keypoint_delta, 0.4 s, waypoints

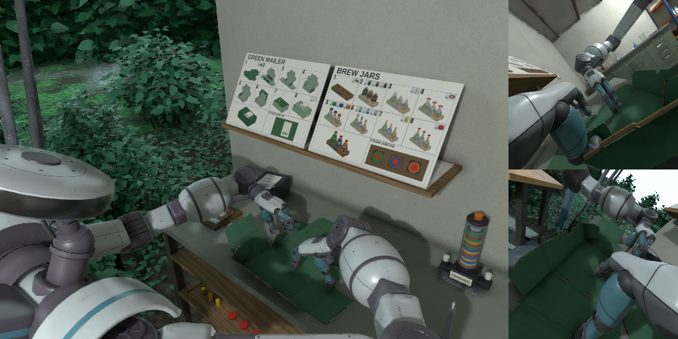R 124 897 964, -1 100 2, -69 -2 72, 119, tips 22 -10 151, 30 130 154, 6 131 155. L 54 858 1138, 40 85 -35, -57 52 63, 31, tips 25 -21 135, 25 -90 135, 8 -54 93. Camera 918, -3 46 89, 100 7 0

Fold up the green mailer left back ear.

R498515506501493491509506486t500501500i500500500m497503501 L502502501503498496498502501t500497499i499501501m500500499
